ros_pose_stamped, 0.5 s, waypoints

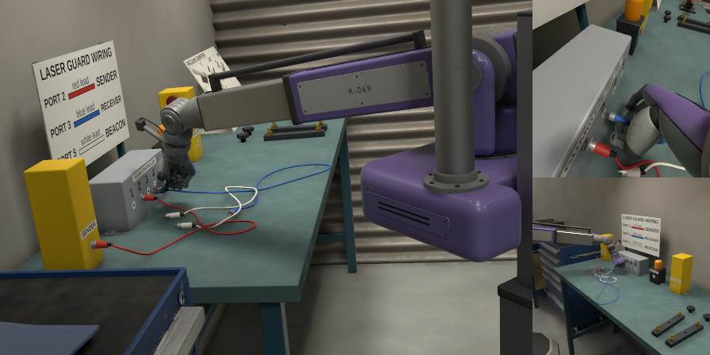R 792 295 40, 8 49 -87, 69 -66 -31, 0, tips 19 36 104, 19 59 104, 7 33 70, -8 29 64, -17 31 56. Base. Camera -683 840 527, 83 -47 -29, -52 -85 -11
pose: {position: {x: 0.7917, y: 0.2953, z: 0.0401}, orientation: {x: -0.902, y: -0.349, z: -0.131, w: 0.220}}
gripper: {position: 0.0000}
thumb: {thumb_x: 0.0188, thumb_y: 0.0358, thumb_z: 0.1038}
index: {index_x: 0.0186, index_y: 0.0594, index_z: 0.1044}
middle: {middle_x: 0.0068, middle_y: 0.0325, middle_z: 0.0700}
ring: {ring_x: -0.0080, ring_y: 0.0287, ring_z: 0.0643}
little: {little_x: -0.0170, little_y: 0.0306, little_z: 0.0565}
base: {forward: 0.0000, left: 0.0000, turn_left: 0.000}

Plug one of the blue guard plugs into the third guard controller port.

pose: {position: {x: 0.7975, y: 0.3011, z: 0.0400}, orientation: {x: -0.902, y: -0.348, z: -0.131, w: 0.220}}
thumb: {thumb_x: 0.0196, thumb_y: 0.0405, thumb_z: 0.1010}
index: {index_x: 0.0196, index_y: 0.0536, index_z: 0.1015}
middle: {middle_x: 0.0068, middle_y: 0.0321, middle_z: 0.0707}
ring: {ring_x: -0.0077, ring_y: 0.0292, ring_z: 0.0636}
little: {little_x: -0.0160, little_y: 0.0307, little_z: 0.0570}
base: {forward: -0.0001, left: 0.0001, turn_left: 0.000}
